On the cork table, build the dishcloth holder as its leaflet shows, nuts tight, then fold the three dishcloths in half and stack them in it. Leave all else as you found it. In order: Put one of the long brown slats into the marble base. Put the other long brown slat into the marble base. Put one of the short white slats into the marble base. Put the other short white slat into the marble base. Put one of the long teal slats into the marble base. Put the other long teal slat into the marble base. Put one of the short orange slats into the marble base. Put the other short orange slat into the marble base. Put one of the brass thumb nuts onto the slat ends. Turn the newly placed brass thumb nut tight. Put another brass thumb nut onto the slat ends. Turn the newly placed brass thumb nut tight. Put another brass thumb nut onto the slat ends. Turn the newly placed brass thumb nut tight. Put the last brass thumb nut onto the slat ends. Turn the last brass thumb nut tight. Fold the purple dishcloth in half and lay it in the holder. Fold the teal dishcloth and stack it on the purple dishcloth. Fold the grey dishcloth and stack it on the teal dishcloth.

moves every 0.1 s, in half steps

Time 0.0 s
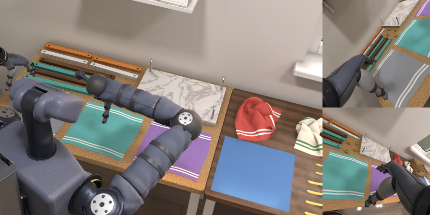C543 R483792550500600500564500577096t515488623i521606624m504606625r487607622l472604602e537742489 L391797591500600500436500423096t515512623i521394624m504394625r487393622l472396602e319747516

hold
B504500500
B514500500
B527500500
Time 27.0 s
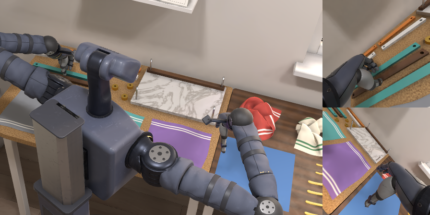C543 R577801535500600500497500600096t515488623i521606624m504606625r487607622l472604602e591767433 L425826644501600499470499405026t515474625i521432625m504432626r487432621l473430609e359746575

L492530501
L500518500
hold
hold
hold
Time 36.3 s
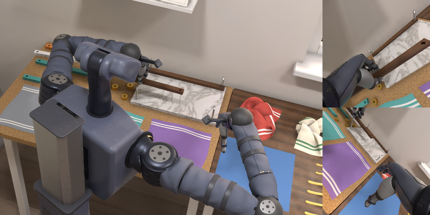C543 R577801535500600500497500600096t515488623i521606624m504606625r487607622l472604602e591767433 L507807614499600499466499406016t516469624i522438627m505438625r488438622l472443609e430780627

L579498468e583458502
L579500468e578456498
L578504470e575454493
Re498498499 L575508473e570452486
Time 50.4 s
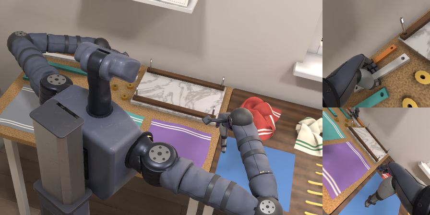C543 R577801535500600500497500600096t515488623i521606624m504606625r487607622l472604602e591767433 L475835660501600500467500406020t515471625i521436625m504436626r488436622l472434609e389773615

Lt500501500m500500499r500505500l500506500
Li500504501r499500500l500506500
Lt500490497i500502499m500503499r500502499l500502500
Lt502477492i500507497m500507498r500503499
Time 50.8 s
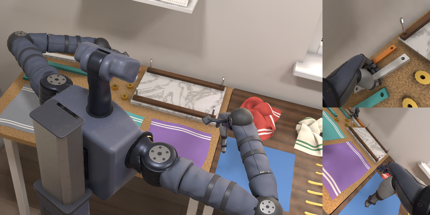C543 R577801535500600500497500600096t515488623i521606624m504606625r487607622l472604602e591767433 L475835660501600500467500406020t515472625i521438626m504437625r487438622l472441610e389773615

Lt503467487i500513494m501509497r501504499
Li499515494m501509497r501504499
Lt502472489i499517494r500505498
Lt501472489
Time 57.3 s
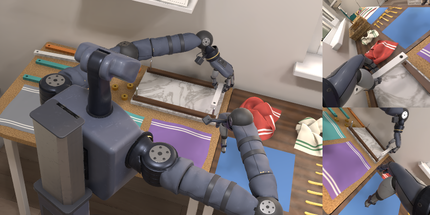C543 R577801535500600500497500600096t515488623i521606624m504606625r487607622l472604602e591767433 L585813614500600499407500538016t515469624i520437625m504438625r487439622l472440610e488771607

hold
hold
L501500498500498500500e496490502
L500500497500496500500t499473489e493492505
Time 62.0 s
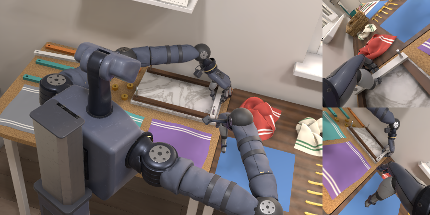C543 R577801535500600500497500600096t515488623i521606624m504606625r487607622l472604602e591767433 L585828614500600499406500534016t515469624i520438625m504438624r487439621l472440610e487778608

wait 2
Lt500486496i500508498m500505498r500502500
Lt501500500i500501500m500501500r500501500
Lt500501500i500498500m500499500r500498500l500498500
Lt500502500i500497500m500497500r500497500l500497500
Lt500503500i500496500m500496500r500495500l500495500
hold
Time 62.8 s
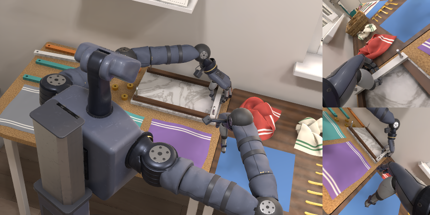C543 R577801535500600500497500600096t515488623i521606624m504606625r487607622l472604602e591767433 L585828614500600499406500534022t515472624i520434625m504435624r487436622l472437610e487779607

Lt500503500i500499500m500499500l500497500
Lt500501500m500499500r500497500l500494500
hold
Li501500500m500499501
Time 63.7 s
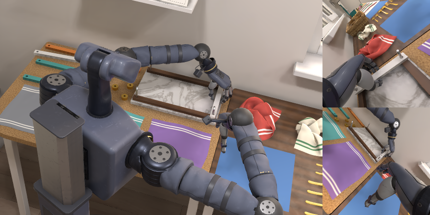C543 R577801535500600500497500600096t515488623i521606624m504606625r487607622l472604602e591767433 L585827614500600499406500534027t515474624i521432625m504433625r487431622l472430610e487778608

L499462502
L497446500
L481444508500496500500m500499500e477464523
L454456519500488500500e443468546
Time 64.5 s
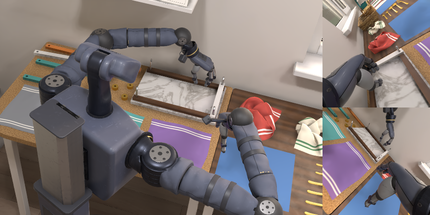C543 R577801535500600500497500600096t515488623i521606624m504606625r487607622l472604602e591767433 L564812622500600500401500514027t515474624i521432625m504432625r488431622l472430610e464769622

L414486534499476502500
L414486534499476502500
L414488534500476500500e409484517
L414490534500474500500
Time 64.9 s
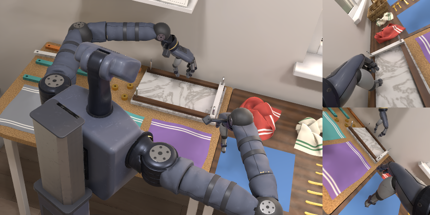C543 R577801535500600500497500600096t515488623i521606624m504606625r487607622l472604602e591767433 L545809629501600500400501495027t515474624i521432625m504432625r488431622l472430610e444767628

L413492533500472503500
L413500533500472503500
L414502534500470500500
L414502534499470502500
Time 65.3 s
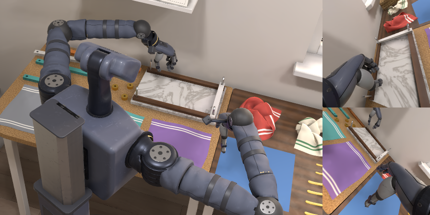C543 R577801535500600500497500600096t515488623i521606624m504606625r487607622l472604602e591767433 L526809637500600501404501473027t515474624i521432625m504432625r488431622l472430610e424766628

L411502534499470502500e423494487
L411502534500468500500
L413502533500468500500
L414502534499470502500
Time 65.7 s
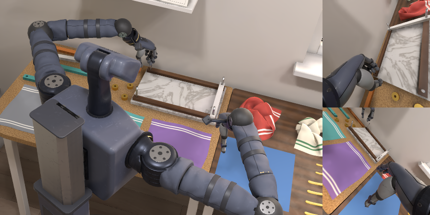C543 R577801535500600500497500600096t515488623i521606624m504606625r487607622l472604602e591767433 L506809644500600500413501451027t515474624i521432625m504432625r488431622l472430610e407766624

L414504534499470502500
L414504534500470500500
L413502533502470501500
L411502534500470503500
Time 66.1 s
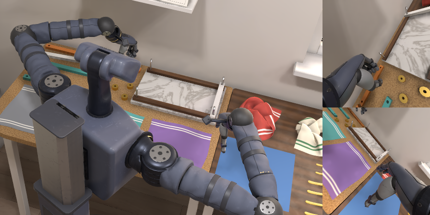C543 R577801535500600500497500600096t515488623i521606624m504606625r487607622l472604602e591767433 L487810651500600500427500432027t515474624i521432625m504432625r488431622l472430610e392767617

L413502536499468502500
L414502534500468500500
L414504534500470500500
L413504533500470500500
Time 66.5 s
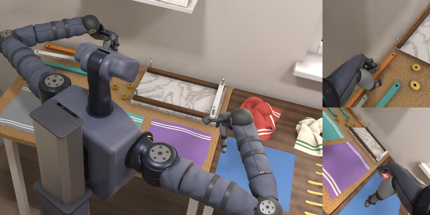C543 R577801535500600500497500600096t515488623i521606624m504606625r487607622l472604602e591767433 L468810659500600500445500417027t515474624i521432625m504432625r488431622l472430610e380768609

L411502534499468502500
L414502534499470502500
L414502534502470501500
L414502534502468501500
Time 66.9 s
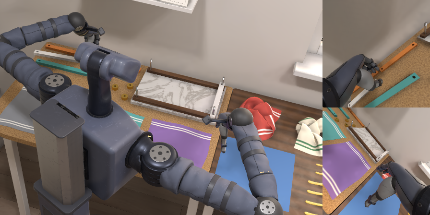C543 R577801535500600500497500600096t515488623i521606624m504606625r487607622l472604602e591767433 L448811666500600500466500406027t515474624i521432625m504432625r488431622l472430610e372768601

L414506534500472500500
L414512534500478500500
Re501500498 L415522532500484500500e477508471
L419532531e480508471
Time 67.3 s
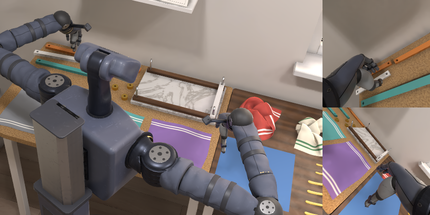C543 R577801535500600500497500600096t515488623i521606624m504606625r487607622l472604602e591767433 L430815673500600500481500402027t515474624i521432625m504432625r488431622l472430610e366769595

L421534532e481504472
L419536531e483500476
L428540527e488502483
L444540522e493500489
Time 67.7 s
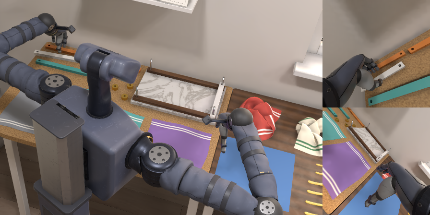C543 R577801535500600500497500600096t515488623i521606624m504606625r487607622l472604602e591767433 L413823679500600500480500402027t515474624i521432625m504432625r488431622l472430610e363770590

Re501500498 L466538514e498502496
L483534505
L494522501
L500510500
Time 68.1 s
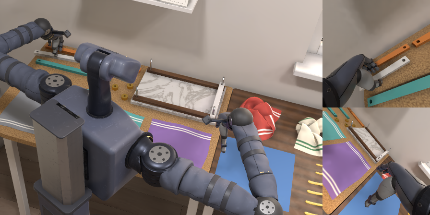C543 R577801535500600500497500600096t515488623i521606624m504606625r487607622l472604602e591767433 L410829680500600500481500402027t515474624i521432625m504432625r488431622l472430610e363770589

L500502500
L500500500
hold
L502502501
L502506501
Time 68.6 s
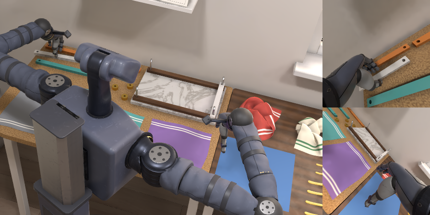C543 R577801535500600500497500600096t515488623i521606624m504606625r487607622l472604602e591767433 L410830681500600500481500402027t515474624i521432625m504432625r488431622l472430610e363770589

L502510501
L500512500
L500512500
L500510500
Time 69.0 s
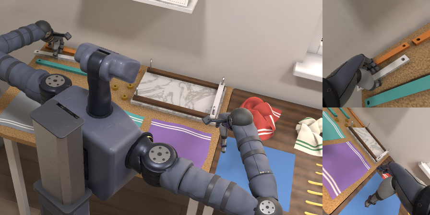C543 R577801535500600500497500600096t515488623i521606624m504606625r487607622l472604602e591767433 L410832681500600500481500402027t515474624i521432625m504432625r488431622l472430610e363770590

L500510500
L500510500
L500508500
L500508500
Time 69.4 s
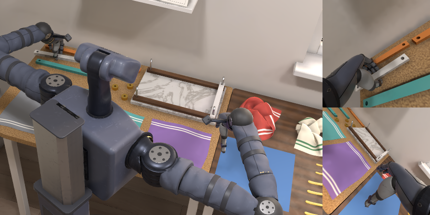C543 R577801535500600500497500600096t515488623i521606624m504606625r487607622l472604602e591767433 L410834681500600500481500402027t515474624i521432625m504432625r488431622l472430610e363770590

L500506500
L500504500
L500504500
hold
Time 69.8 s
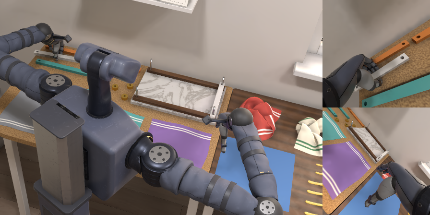C543 R577801535500600500497500600096t515488623i521606624m504606625r487607622l472604602e591767433 L410835681500600500481500402027t515474624i521432625m504432625r488431622l472430610e363770590

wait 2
Lt500495500i500505500m500506500r500505500l500505500
hold
Lt500495500i500505500r500506500l500506500
Lt500498500i500505500m500501500r500506500l500506500
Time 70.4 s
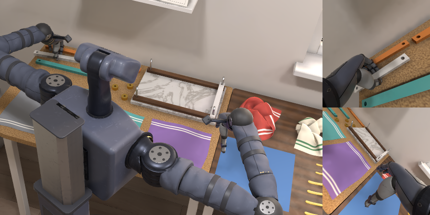C543 R577801535500600500497500600096t515488623i521606624m504606625r487607622l472604602e591767433 L410835681500600500481500402020t515471625i521436626m504436626r488436622l472435610e363770591

Lt500496499i500502499m501502499r500506500l500505500
Lt501483495i500507498m501505498r500503499
Lt503472489i500512495m501508497r500504498
Lt503469487i500515495m500508497r500505498
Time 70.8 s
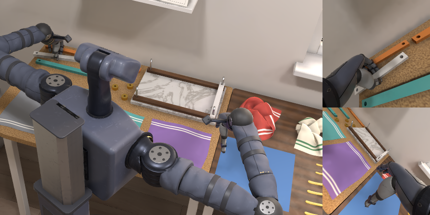C543 R577801535500600500497500600096t515488623i521606624m504606625r487607622l472604602e591767433 L410835681500600500481500402017t516469624i521437625m504438625r488439622l472440610e363770590

Lt502470487i499517494m500509496r500504498l500501500
Lt501471488
hold
hold
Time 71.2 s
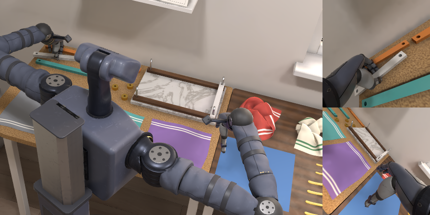C543 R577801535500600500497500600096t515488623i521606624m504606625r487607622l472604602e591767433 L410835681500600500481500402016t517468624i520437625m504438625r487439621l472441610e363770590

L500488500
L501472498
L501454498
L504442498
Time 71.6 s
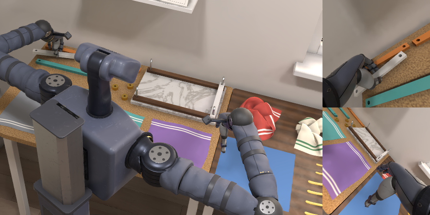C543 R577801535500600500497500600096t515488623i521606624m504606625r487607622l472604602e591767433 L410830681500600500481500402016t517468624i520436625m504438625r487440621l472441610e363769589

L520442491500506500500
L539450480500514500500
L555462472499520502500
L566470465499524502500
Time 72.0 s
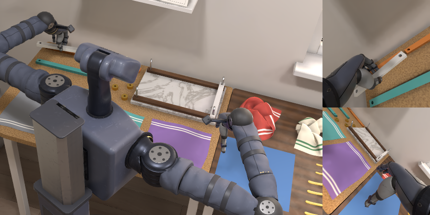C543 R577801535500600500497500600096t515488623i521606624m504606625r487607622l472604602e591767433 L418819677500600500472500404016t517468624i520436625m504438625r487440621l472441610e363769589

L573472463500526500500t500472488i500518493
L573474463500526500500
L573474463500526500500
L573474463500524500500
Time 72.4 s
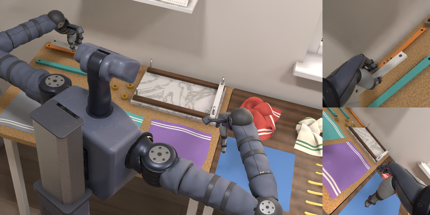C543 R577801535500600500497500600096t515488623i521606624m504606625r487607622l472604602e591767433 L434813669499600500454500411016t516468624i520437625m504438625r487440621l472441610e365769592

L573474463500524500500
L570474464498526499500
L569476465498526499500t499472488r501503499
L566482468500528500500
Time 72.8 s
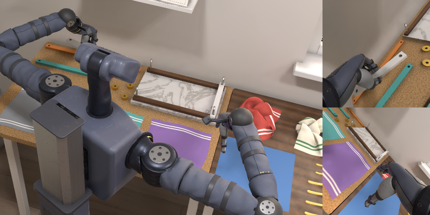C543 R577801535500600500497500600096t515488623i521606624m504606625r487607622l472604602e591767433 L449808661499600500438500422016t516468624i520437625m504438625r487440621l472441610e368769597

L558488472500530500500
L551496477498532499500
L546500481498534499500
L545500482500534500500
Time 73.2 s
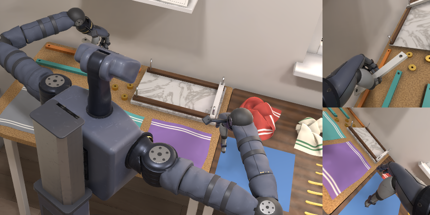C543 R577801535500600500497500600096t515488623i521606624m504606625r487607622l472604602e591767433 L461806656499600500420499439016t516468624i520437625m504438625r488439621l472441610e373769603

L546500481500532500500e521494522
L546502481500532500500e524492521
Re497496500 L545502479501534498500e525492523
Re499500502 L545502479500534500500e527496524
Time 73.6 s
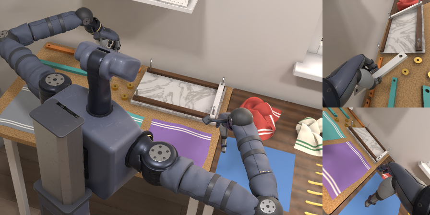C543 R577801535500600500497500600096t515488623i521606624m504606625r487607622l472604602e591766433 L472807652499600501408500462016t516468624i520437625m504438625r488439621l472441610e379767608

Re500502500 L545500482500534500500e531496525
L546500481498534499500
L546500481498532499500
L546502481500532500500
